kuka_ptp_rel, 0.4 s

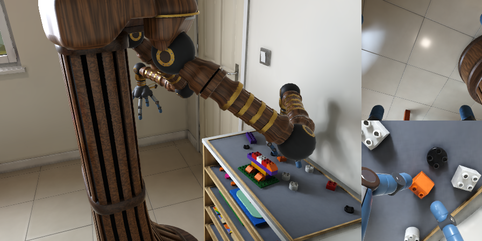R joints 45 54 -92 100 55 -95 71, 638 -150 54, 0 0 -100, 96 -28 0, 45, tips 0 -32 179, 146 0 158, 0 32 179, -146 0 157. L joints 10 43 92 104 -44 -99 38, 251 731 14, 0 0 -100, 86 -50 0, 195, tips 0 110 179, 110 0 179, 0 -110 179, -110 0 179. Torso joints 413. Base. Camera -238 -1031 767, 36 83 -42, 91 -41 -4

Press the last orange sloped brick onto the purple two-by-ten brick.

R: PTP_REL {A1 -0.02, A2 -0.84, A3 -0.68, A4 -1.38, A5 -0.88, A6 1.08, A7 0.31}
R: GRIP(33.4)
R: SET_thumb({thumb_x 0.0, thumb_y 8.9, thumb_z 0.5})
R: SET_middle({middle_x 0.0, middle_y -8.1, middle_z 0.1})
L: PTP_REL {A1 -0.01, A2 0.03, A3 -0.04, A4 0.02, A5 -0.05, A6 -0.03, A7 0.02}
